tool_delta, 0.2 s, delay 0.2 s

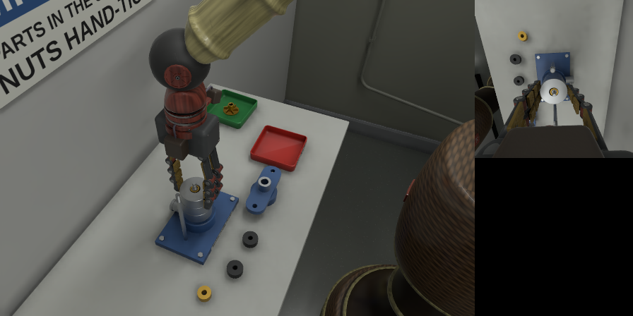R -79 551 435, -1 100 0, -91 -1 42, 58. Camera 670, 0 73 68, 100 0 0

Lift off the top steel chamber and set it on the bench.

R500500474500500500494
